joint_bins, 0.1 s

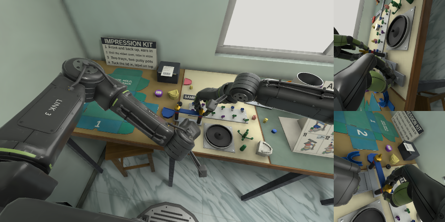R joints 87 38 -98 104 68 -48 30, 502 -64 94, -1 -1 -100, 72 70 -1, 16, tips 16 32 123, 23 63 125, 7 64 124, -10 40 61, -21 39 55. L joints 86 13 -117 119 27 -81 75, 407 -2 29, 29 32 -90, -77 64 -2, 0, tips 13 -41 123, 23 -47 122, 7 -52 124, -10 -41 61, -22 -40 55. Torso joints 448. Base. Camera 98 12 562, 63 11 -77, 17 -98 0

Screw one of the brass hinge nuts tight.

125 123 131 133 108 106 170 3 127 123 130 128 131 130 128 132 130 128 128 128 128 128 127 128 128 128 128 128 128 128 0 128 128 128 128 128 128 128 128 128 128 128 128 128 128 128 128 128 128 128
